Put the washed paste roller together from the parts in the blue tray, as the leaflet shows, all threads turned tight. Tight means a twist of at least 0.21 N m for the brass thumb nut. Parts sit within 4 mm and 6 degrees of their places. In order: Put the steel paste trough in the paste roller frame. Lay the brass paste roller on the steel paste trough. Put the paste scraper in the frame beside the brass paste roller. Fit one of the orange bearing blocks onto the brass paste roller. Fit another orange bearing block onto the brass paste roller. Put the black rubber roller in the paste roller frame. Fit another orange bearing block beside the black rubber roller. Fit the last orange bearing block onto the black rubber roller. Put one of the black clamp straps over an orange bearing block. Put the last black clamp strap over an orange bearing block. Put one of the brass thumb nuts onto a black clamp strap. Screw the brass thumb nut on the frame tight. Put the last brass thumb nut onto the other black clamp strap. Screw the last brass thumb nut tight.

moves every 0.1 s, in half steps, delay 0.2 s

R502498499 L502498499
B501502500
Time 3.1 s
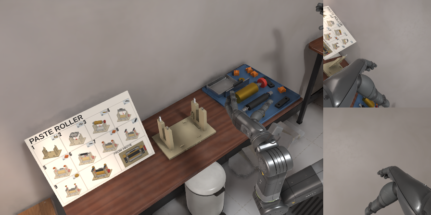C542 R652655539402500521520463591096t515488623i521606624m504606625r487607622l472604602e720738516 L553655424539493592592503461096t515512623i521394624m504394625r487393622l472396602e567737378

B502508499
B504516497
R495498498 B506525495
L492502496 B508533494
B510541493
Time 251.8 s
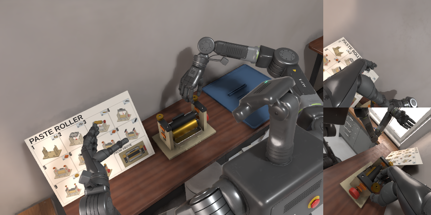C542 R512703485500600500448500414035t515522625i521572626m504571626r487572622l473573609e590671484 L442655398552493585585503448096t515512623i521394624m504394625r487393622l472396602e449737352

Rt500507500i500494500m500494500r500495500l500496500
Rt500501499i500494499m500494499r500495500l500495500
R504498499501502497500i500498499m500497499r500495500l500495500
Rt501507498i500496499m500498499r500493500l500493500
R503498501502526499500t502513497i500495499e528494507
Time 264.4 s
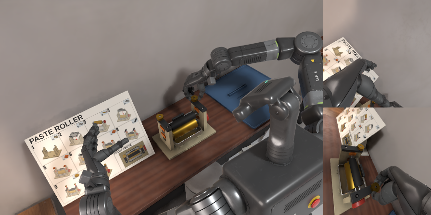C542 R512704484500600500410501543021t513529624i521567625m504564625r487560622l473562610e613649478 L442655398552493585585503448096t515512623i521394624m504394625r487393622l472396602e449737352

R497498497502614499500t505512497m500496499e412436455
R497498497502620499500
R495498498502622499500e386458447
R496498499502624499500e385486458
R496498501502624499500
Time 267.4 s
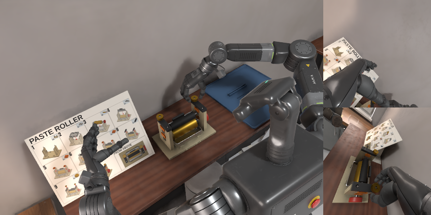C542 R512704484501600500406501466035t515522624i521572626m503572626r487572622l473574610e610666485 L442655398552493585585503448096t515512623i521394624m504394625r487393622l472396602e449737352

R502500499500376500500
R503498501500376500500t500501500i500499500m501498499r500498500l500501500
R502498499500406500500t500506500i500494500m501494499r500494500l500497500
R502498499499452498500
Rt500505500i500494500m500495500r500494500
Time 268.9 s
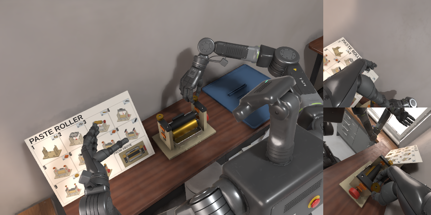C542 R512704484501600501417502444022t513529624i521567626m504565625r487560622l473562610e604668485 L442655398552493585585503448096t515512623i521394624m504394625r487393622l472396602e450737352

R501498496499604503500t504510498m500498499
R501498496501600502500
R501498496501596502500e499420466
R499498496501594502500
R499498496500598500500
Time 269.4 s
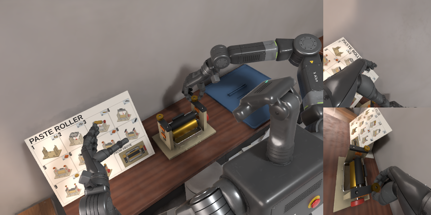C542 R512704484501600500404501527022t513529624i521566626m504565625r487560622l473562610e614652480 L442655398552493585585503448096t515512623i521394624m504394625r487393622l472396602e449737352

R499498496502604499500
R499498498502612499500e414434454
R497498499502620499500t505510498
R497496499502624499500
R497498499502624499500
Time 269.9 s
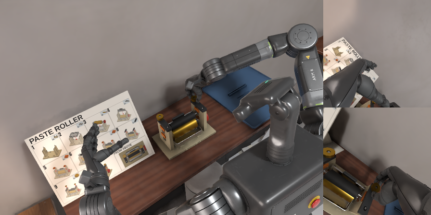C542 R512704484500600499460501592022t513529624i521566626m504565625r487560622l473562610e599636470 L442655398552493585585503448096t515512623i521394624m504394625r487393622l472396602e450737352

R498498501502624499500
R498498501501624497500t506510498
R498498501501614497500e401524467
R500498500501574497500
R500496500502532499500
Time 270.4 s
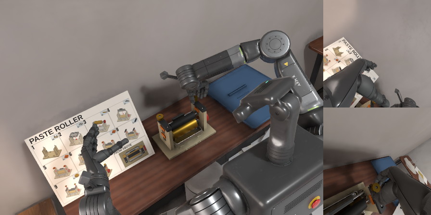C542 R512704484500600500556500583022t514529624i521566626m504565625r487560622l473562610e574637461 L442655398552493585585503448096t515512623i521394624m504394625r487393622l472396602e450737352

R500498500500506500500
hold
Rt505509498
R500496500500500500500t502504499i500496499m500499500
Rt499500500i500501500m500501500
R500496500500472500500t500499500r500501500l500501500
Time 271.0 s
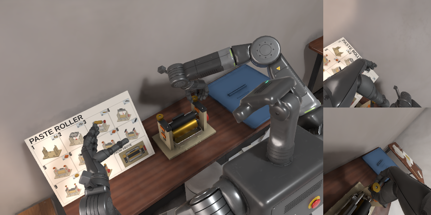C542 R512704484500600500567500574022t515529624i521567626m504566625r487560622l473562610e571638460 L442655398552493585585503448096t515512623i521394624m504394625r487393622l472396602e450737352

R500498500500428500500t500498500i500501500m500502500r500502500l500502500
R502498499500392500500t501498500i500502500m500502500r500503500l500503500e585476525
R505496496500378500500t500497500i500503500m500503500r500504500l500504500
R505496496501376502500t500495500i500504500m500504500r500509500l500508500
R505496496501376502500t500496500i500502500m500502500r500509500l500509500e613518545
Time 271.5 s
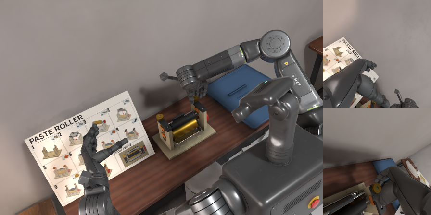C542 R511704484500600500515500599029t515525625i521570626m504569625r487563622l473565610e584635465 L442655398552493585585503448096t515512623i521394624m504394625r487393622l472396602e449737352

R504498499500378500500i500500499
R504498499500378500500t501500500e600548543
R504498499500386500500
R504498501499396503500
R504498501499402503500
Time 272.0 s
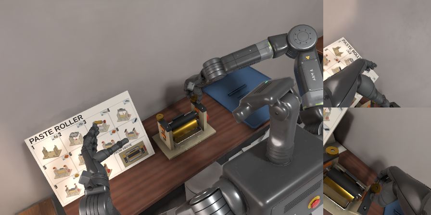C542 R512704484501600500424501565034t515522624i521571625m504571625r487572622l473574610e608643475 L442655398552493585585503448096t515512623i521394624m504394625r487393622l472396602e449737352

R503500503499406503500
R503498503498406501500
R503498501498402501500
R504498501500396500500
R503500501500390500500
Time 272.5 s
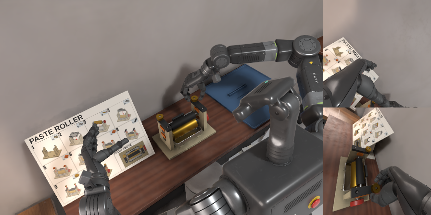C542 R512704484501600500400501500034t515523624i521571625m504571625r487572622l473574610e614657482 L442655398552493585585503448096t515512623i521394624m504394625r487393622l472396602e449737352

R503500501500382500500e411542506
R502500499500378500500
R502498499501376502500
R502500499500386500500t500504500i500498500m500497500r500496500l500498500e378506473
R502498499500426500500t500505500i500496500m500495500r500494500l500497500
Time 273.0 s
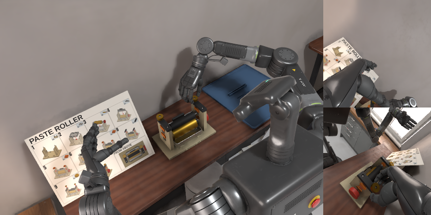C542 R512704484500600500450500414034t515523624i521571625m504571625r487572622l473574610e593671484 L442655398552493585585503448096t515512623i521394624m504394625r487393622l472396602e450737352

Rt500505500r500494500
Rt499500500i500496500m500495500r500494499l500496500
Ri500496500m500495500r500494499l500496500
R504498499501502497500i500496500m500495500r500494500l500496500
Rt501507498i500498499m500499499r500498500l500494499
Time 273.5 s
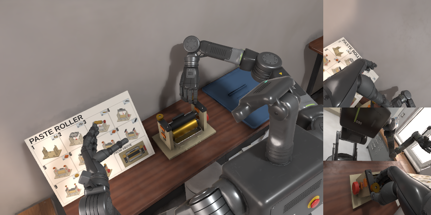C542 R512704484499600500480500402026t515525625i521567625m504565625r487564622l473570610e583671481 L442655398552493585585503448096t515512623i521394624m504394625r487393622l472396602e449737352

Rt502520495i500493498m501497498
R503498501500510500500t503530490i499487496m501494497
R504498499500542500500t503530489i499485495m501492497
R503498497501576502500i499483495m500490497r500499500l500499500e582496522
R505498496501600502500i499482494l500498500
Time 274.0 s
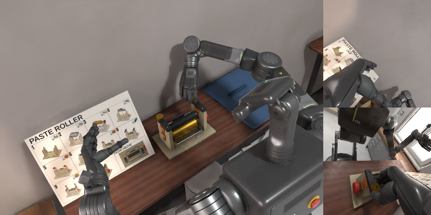C542 R512704485501600500470500405021t515529624i521566625m504564625r487561621l473563609e585671482 L442655398552493585585503448096t515512623i521394624m504394625r487393622l472396602e449737352

R502498495501606502500t504528489
R502498495500608500500m501490496e594472503
R501498496500608500500 Le498502494
R501498496501606502500
R499498496501598504500e547430477
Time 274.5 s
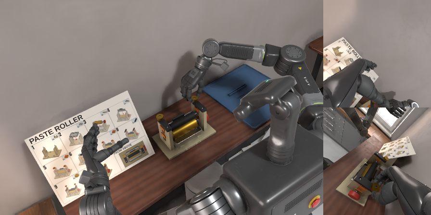C542 R512704484501600500408501460021t512529624i521565625m504564625r487560621l473561609e608666485 L442655398552493585585503448096t515512623i521394624m504394625r487393622l472396602e450737352

R499496498499566503500t509530489i499485495
hold
R501498504
Rt511530488i499488496m500487495
hold
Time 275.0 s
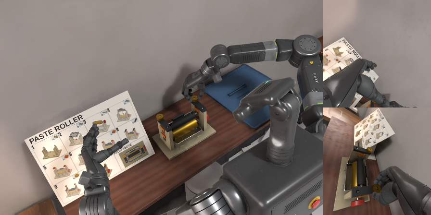C542 R512704483500600499400500505020t510529624i521562624m504565626r487560621l473561609e614656482 L442655398552493585585503448096t515512623i521394624m504394625r487393622l472396602e449737351

R501498504502512499500
R501496502500534500500
R501496502500540500500
Rt511530489e498472488
hold
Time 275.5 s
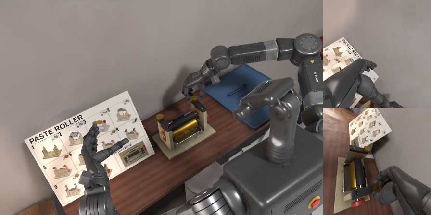C542 R512704483500600500402500521020t512529624i522563625m504566626r487560621l473561609e614653480 L442655398552493585585503448096t515512623i521394624m504394625r487393622l472396602e449737351

hold
hold
R501498504500524500500t512530488
R501498504500542500500
R501496502502538499500
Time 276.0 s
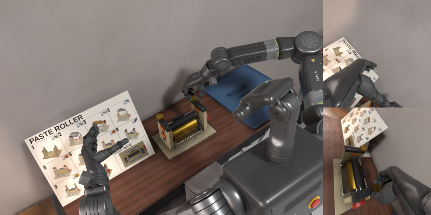C542 R512704483500600499404500527020t512529624i522563625m504566626r487560621l473561609e614651479 L442655398552493585585503448096t515512623i521394624m504394625r487393622l472396602e449737351

hold
hold
hold
Rt513530488
R501498504500518500500
R501498504500548500500
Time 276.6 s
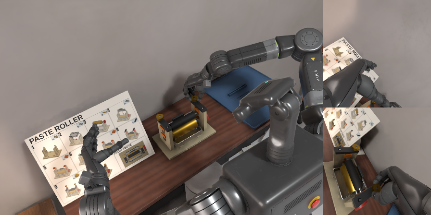C542 R512704483500600500409500542020t512529624i522562625m504566626r487560621l473561609e613647477 L442655398552493585585503448096t515512623i521394624m504394625r487393622l472396602e449737351

R501496504500558500500
R502496506500540500500
Rt516530488m501485494
Rt510529488i498487495m501482493r500498500l499499500
Rt494521491m501487496r500497500l499498500
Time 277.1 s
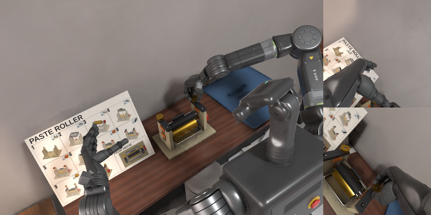C542 R511704483499600499424500565015t521534623i522560624m504566626r487560621l473561609e609642475 L442655397552493585585503448096t515512623i521394624m504394625r487393622l472396602e449737351

Rt491505499i499491497r500497500l500497500
R512492498t490499502i499493498m500493498r500497500
R512486498t493495503i499495499m500494498
R513482500t492489505i500499500m500498499r500503501l499503501e497488492
R513478500t490477506i500507500m500505499r500512501l499510501
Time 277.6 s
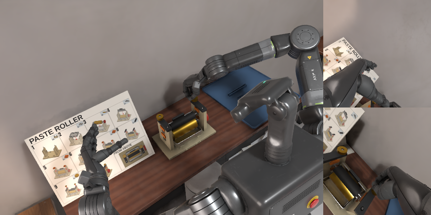C542 R510704484499600500425500566000t527553617i521559624m504562626r487556621l473558609e608642475 L442655398552493585585503448096t515512623i521394624m504394625r487393622l472396602e449737351

R512484498t489471507i500513501m500507499r500517500l499514501
R506492498t493475504i500513501m500511500l499513500
R498496501499496498500t497487501l501508499
R497498499500490500500i500502500
R502498499500482500500
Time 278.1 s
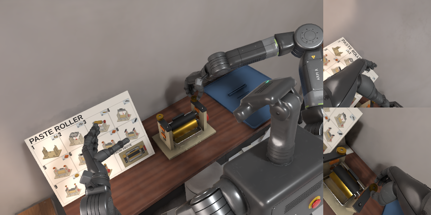C542 R512701484500600500425500566034t516523625i521572625m504571625r487573622l471573610e609640474 L443655398552493585585503448096t515512623i521394624m504394625r487393622l472396602e450737351

R506498500500474500500
R506498500500468500500
R504500501500464500500
R502498499501464502500
R502500499500468500500
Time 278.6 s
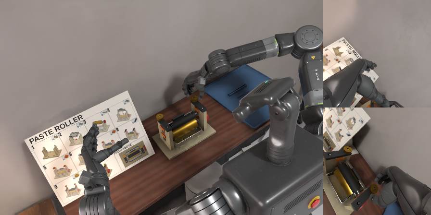C542 R512701484500600500414500551038t515520624i521573625m504573625r487574622l473576609e612645476 L442655398552493585585503448096t515512623i521394624m504394625r487393622l472396602e449737351

R502498499500476500500
R502498499500484500500e503506503
hold
R504500499
R504504499
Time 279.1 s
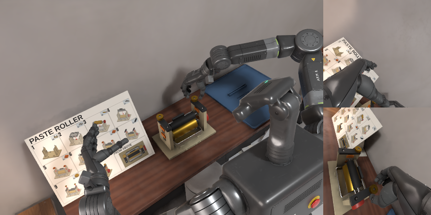C542 R512701484500600500405500532038t515520624i521573625m504573625r487574622l473576609e614649478 L442655398552493585585503448096t515512623i521394624m504394625r487393622l472396602e449737351

R504510499
R504514499
R504512501
R503506501
hold
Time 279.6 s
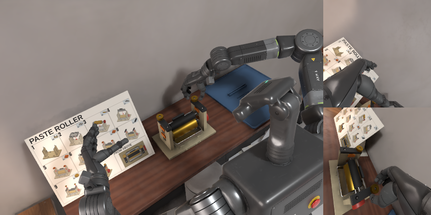C542 R512703484500600500405500531038t515520624i521573625m504573625r487574622l473576609e614649479 L442655398552493585585503448096t515512623i521394624m504394625r487393622l472396602e450737351

hold
hold
R504498499t500505500i500495500m500495500r500495500l500494500
hold
R504498499500502500500i500495500m500495500r500495500l500495500
R502498499t500504500i500495500m500495500r500495500l500495500
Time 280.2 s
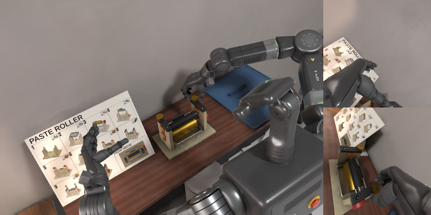C542 R512704484500600500405500531033t515522624i521570625m504571625r487571622l473572609e614650479 L442655398552493585585503448096t515512623i521394624m504394625r487393622l472396602e449737351

R502498499500502500500i500495500m500495500r500495500l500495500
Rt500503500i500494500m500495500r500495500l500495500
R504498499500502500500t500504499i500497499m500499499r500495500l500495500
Rt501516496i500492497m500496498
R504498499500502500500t502527491i500486495m501494497
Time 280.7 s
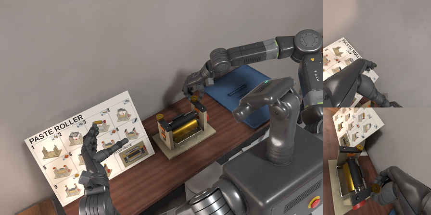C542 R512704484500600500405500533024t515526624i521565626m504565626r487562622l473564609e613649479 L442655398552493585585503448096t515512623i521394624m504394625r487393622l472396602e450737351

R504498501501508502500t503529489i499484495m501492497
R502498499501538502500t503529489i499483495m501490497r500498500l500499500
R500498500500564500500
R501496502500554500500i499483494m500489496l500499500e472456476
R501498504500528500500t508529489i498484494
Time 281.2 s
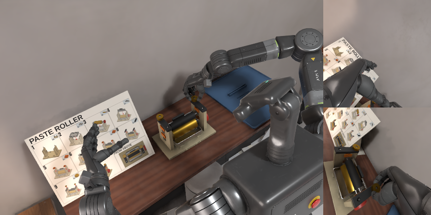C542 R512704483500600500414500552021t512529624i522563626m504566626r487559622l473561609e611645477 L442655398552493585585503448096t515512623i521394624m504394625r487393622l472396602e450737351

hold
Rt513529489m501488496
hold
R503498503500510500500
R503498501500526500500t513530488
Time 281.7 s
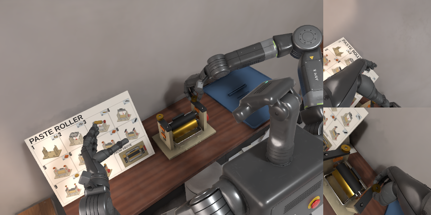C542 R512704484500600500421500561020t510529624i523563625m504565626r487559622l473561609e609642475 L442655398552493585585503448096t515512623i521394624m504394625r487393622l472396602e449737351

R503498501500532500500
Rt514530488m500490496
hold
Rt516530488
hold
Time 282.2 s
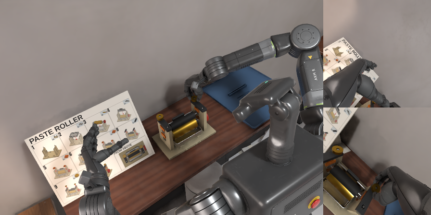C542 R512704484500600500431500572020t510529624i523563625m505565626r487559622l473561609e607640473 L442655398552493585585503448096t515512623i521394624m504394625r487393622l472396602e449737351

Rt513523493i498487496m500492497
Rt505508498i499496499m500497499
Rt500499500i500501500m500501500r500501500l500501500
Rt500499500i500501500r500502500l500502500
Rt501499500i500502500m500502500r500503500l500503500
Rt501499500i500502500m500503500r500503500l500503500
Rt502495500i500505500m500506500r500507500l500507500
Rt505491500i499509500m500508500r501509500l500511500
Ri499507500m500505500r500510500l500511500
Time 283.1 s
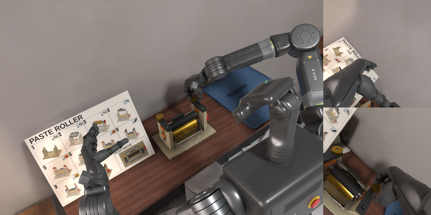C542 R512704484500600500431500573027t509525624i523566626m504568626r487562622l473564609e607640473 L442655398552493585585503448096t515512623i521394624m504394625r487393622l472396602e449737351

Rt504497501r500508500
Ri499501500
hold
R502496499t501500500i500502500m500502500r500502500l500502500
R502488499t500499500i500502500r500502500l500503500
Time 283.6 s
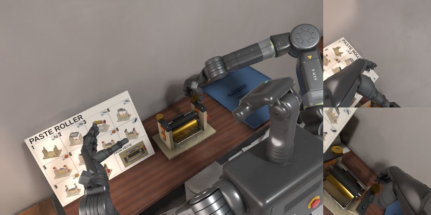C542 R512704484500600500431500573041t515518625i521574626m504574626r487575622l473576609e607640473 L442655398552493585585503448096t515512623i521394624m504394625r487393622l472396602e449737351

R506476498502500499500l500502500
R515458495504500494500t500494500i500506500m500506500r500506500l500506500
R531442491511500488500t500491500i500508500m500508500r500509500l500508500
R547430483517500481500e517452464
R560428477522500477500e520446455
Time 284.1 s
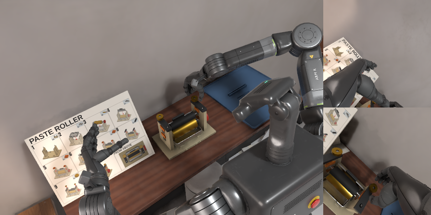C542 R514697483504600503432500573053t515513625i521581626m504581626r487581622l473584609e608637471 L442655398552493585585503448096t515512623i521394624m504394625r487393622l472396602e449737351

R562432476523500475500e520448455
R555442481520500478500e516460462
R540458488514500485500
R527474493509500488500
R514488497
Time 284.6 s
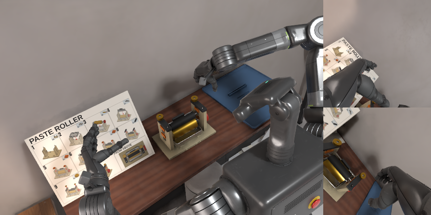C542 R527683479520596519432500573060t515509625i521584626m504584626r487585622l473587609e613626462 L442655398552493585585503448096t515512623i521394624m504394625r487393622l472396602e450737351

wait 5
R503498501
hold
hold
R504500501
hold
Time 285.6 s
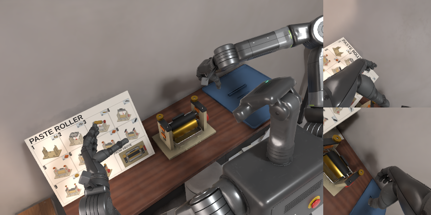C542 R529681479523595521432501573060t515509625i521584626m504584626r487585622l473587609e613625461 L442655398552493585585503448096t515512623i521394624m504394625r487393622l472396602e450737351

hold
hold
hold
hold
hold
hold
